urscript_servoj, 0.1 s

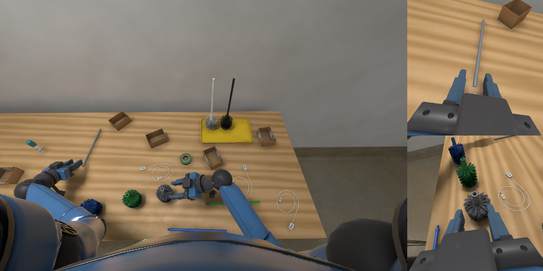R joints -33 -13 117 48 -72 -59, 308 121 949, 0 84 -54, 100 0 0, 46. L joints 64 19 73 49 -72 -73, 460 639 895, 79 -1 -62, -1 -100 0, 36. Torso joints 726. Base. Head 0 55. Camera 102 0 1641, 57 0 -82, 0 -100 0
servoj([-0.5817, -0.2222, 2.0411, 0.8322, -1.2556, -1.0242]) # right
rq_move(130) # right
servoj([1.1237, 0.3340, 1.2692, 0.8487, -1.2545, -1.2696]) # left
rq_move(158) # left
set_torso([0.726])
set_base([0.000, 0.000, 0.0000])
set_head([-0.0015, 0.9598])

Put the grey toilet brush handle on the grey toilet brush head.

servoj([-0.5867, -0.2177, 2.0354, 0.8301, -1.2513, -1.0216]) # right
servoj([1.1203, 0.3342, 1.2643, 0.8480, -1.2486, -1.2703]) # left
set_base([0.000, 0.000, -0.0003])
set_head([-0.0035, 0.9600])
